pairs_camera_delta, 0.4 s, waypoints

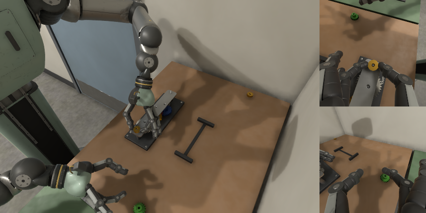R -108 213 579, 94 20 28, 4 75 -66, 44, tips 0 -32 145, 23 102 129, 0 30 147, -23 102 129. L -80 76 740, -16 96 21, -94 -21 27, 21, tips 0 21 144, 23 -77 145, 0 -18 146, -23 -77 146. Base. Camera 1527, -5 -66 -75

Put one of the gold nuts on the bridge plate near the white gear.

R: position x=+0 y=+1 z=+0 rotation rx=-0.1 ry=-0.7 rz=+0.1 grip=+1 thumb thumb_x=+0 thumb_y=+0 thumb_z=+0 middle middle_x=+0 middle_y=+0 middle_z=+0 ring ring_x=+0 ring_y=+0 ring_z=+0 | L: position x=+1 y=+0 z=+1 rotation rx=+0.1 ry=+0.0 rz=-0.1 grip=+2 thumb thumb_x=+0 thumb_y=+1 thumb_z=+0 index index_x=+0 index_y=+0 index_z=+0 middle middle_x=+0 middle_y=-1 middle_z=+0 ring ring_x=+0 ring_y=+0 ring_z=+0 | base forward=+0 left=+0 turn_left=+0.0
